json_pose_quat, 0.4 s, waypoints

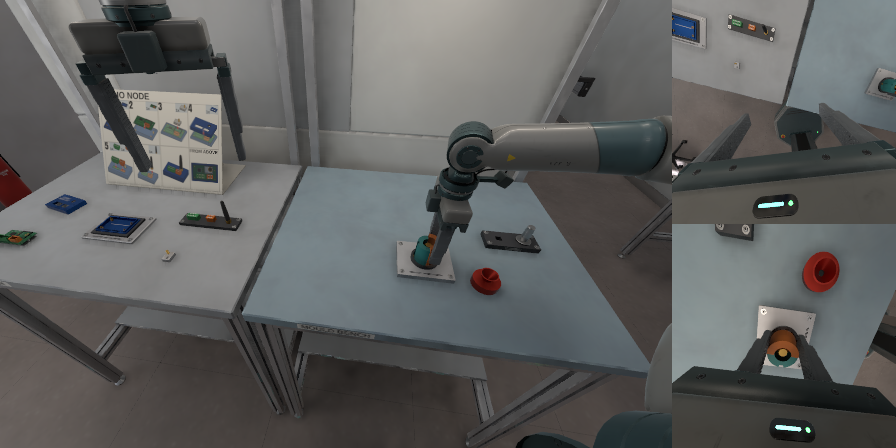R 501 -353 47, -1 0 -100, -92 39 1, 49. L 554 96 321, 0 0 -100, 0 -100 0, 128. Camera 137 -22 519, 72 -18 -67, -25 -97 0
{"right": {"position": [0.501, -0.353, 0.047], "rotation": [0.002, 0.552, -0.834, -0.002], "gripper": 0.049}, "left": {"position": [0.554, 0.096, 0.321], "rotation": [0.001, -1.000, -0.001, 0.001], "gripper": 0.128}}

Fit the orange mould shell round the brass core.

{"right": {"position": [0.501, -0.353, 0.039], "gripper": 0.036}, "left": {"position": [0.554, 0.096, 0.322], "rotation": [0.000, -1.000, -0.001, 0.001]}}
